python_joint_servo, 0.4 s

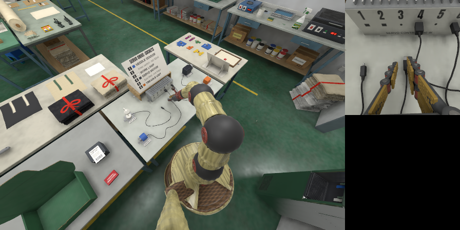R joints 17 16 85 43 -105 -25 -111, 712 -85 48, 54 26 -80, 44 -90 1, 23. Torso joints 318. Base. Camera 41 165 992, 45 -19 -87, -38 -93 0
arm.servo_j([0.292, 0.276, 1.485, 0.750, -1.826, -0.437, -1.932])
arm.gripper.move(0.023)
torso.move(0.318)
base.move(0.000, 0.000, 0.000)

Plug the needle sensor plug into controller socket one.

arm.servo_j([0.301, 0.312, 1.482, 0.720, -1.819, -0.441, -1.947])
